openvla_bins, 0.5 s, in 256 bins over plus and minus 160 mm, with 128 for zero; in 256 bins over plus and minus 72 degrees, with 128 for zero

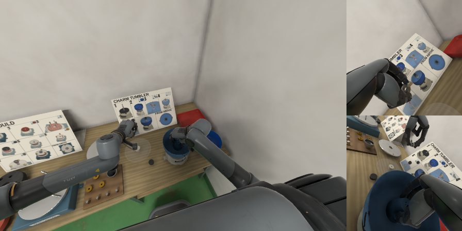R 23 159 676, 0 66 75, -87 -37 33, 32, tips 17 19 124, 25 67 125, 6 67 124, -13 41 58. L -222 88 652, 0 37 93, -5 93 -37, 14, tips 17 -30 123, 25 -62 124, 6 -60 124, -13 -42 57. Base. Head -14 49. Camera 770, 0 -66 -75

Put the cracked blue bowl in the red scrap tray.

128 88 82 128 128 128 45 128 133 126 128 126 127 128 127 127 128 129 127 128 128 128 128 128 128 0 128 128 128 128 128 128 128 128 128 128 128 128 128 128 128 128 128
